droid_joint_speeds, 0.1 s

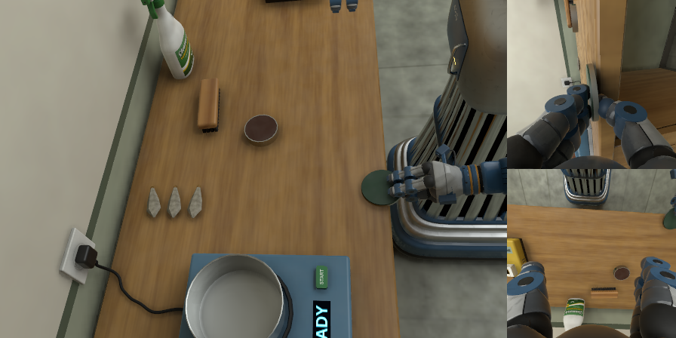R joints -32 41 3 92 -21 60 -43, 442 68 285, 0 0 -100, 0 100 0, 115, tips 0 -72 116, 15 70 117, -15 70 117. L joints 69 69 -5 118 -67 -86 -25, 333 390 14, 98 0 -19, -19 0 -98, 0, tips 0 11 115, 15 -9 120, -15 -9 120. Torso joints 285. Camera 457 861 868, 18 -51 -84, -98 -8 -17

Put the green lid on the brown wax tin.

[0.00, -0.01, 0.00, 0.01, 0.00, 0.00, 0.00, 0.00, 0.000, 0.000, 0.000, 0.000, 0.000, 0.000, 0.000, 0.000, 0.000, -0.02, -0.21, 0.00, 0.22, 0.01, 0.00, -0.01, 1.00, 0.000, 0.000, 0.000, 0.000, 0.000, 0.000, 0.000, 0.000, 0.000, 0.000]
